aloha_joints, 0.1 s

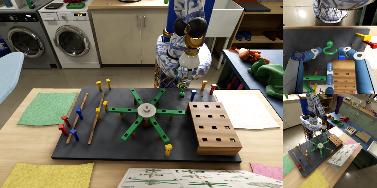R joints 73 13 74 137 -19 41 -44, 351 -20 125, 0 0 -100, 51 86 0, 50, tips 0 -33 147, 28 17 147, -29 17 147. Torso joints 532. Base. Camera 965 -214 614, -73 -2 -69, -2 100 -1
[1.278, 0.221, 1.292, 2.392, -0.328, 0.714, -0.773, 0.35, 0.000, -0.033, 0.147, 0.028, 0.017, 0.147, -0.029, 0.017, 0.147, 0.532, 0.000, 0.000, 0.000]

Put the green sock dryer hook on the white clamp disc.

[1.120, 0.313, 1.144, 2.418, -0.469, 0.648, -0.679, 0.35, 0.000, -0.033, 0.147, 0.028, 0.017, 0.147, -0.030, 0.017, 0.147, 0.532, 0.000, 0.000, 0.000]
